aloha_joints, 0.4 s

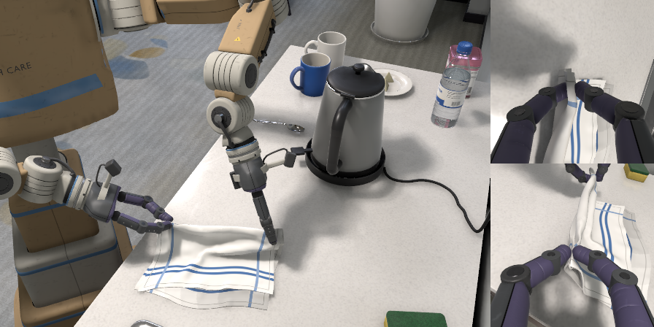R joints 94 -14 -128 83 6 -24 -168, 408 225 971, 36 82 -44, 93 -32 15, 0, tips 0 -9 147, 0 7 148. L joints 111 55 -121 106 -55 -22 -58, 512 401 969, 55 11 -83, 81 -28 51, 0, tips 0 9 147, 0 -7 147. Torso joints 522. Camera 1088 138 1690, -71 26 -65, 36 93 -2
[1.936, 0.955, -2.108, 1.842, -0.965, -0.392, -1.018, 0.00, 0.000, 0.009, 0.147, 0.000, -0.007, 0.147, 1.647, -0.237, -2.239, 1.451, 0.096, -0.422, -2.926, 0.00, 0.000, -0.009, 0.147, 0.000, 0.007, 0.148, 0.522]

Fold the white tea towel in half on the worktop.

[1.997, 0.704, -2.086, 1.620, -1.102, -0.260, -0.941, 0.00, 0.000, -0.006, 0.140, 0.000, 0.013, 0.137, 1.769, -0.132, -2.182, 1.457, 0.038, -0.258, -2.854, 0.00, 0.000, 0.006, 0.140, 0.000, -0.013, 0.138, 0.523]
